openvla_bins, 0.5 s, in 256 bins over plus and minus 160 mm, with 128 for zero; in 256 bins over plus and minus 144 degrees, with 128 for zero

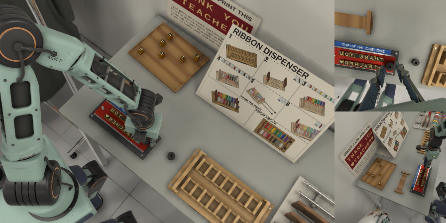R -71 92 1117, -2 39 92, 97 23 -7, 34. Camera 1129, 3 -39 -92

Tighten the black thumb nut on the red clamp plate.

128 127 128 130 107 77 63
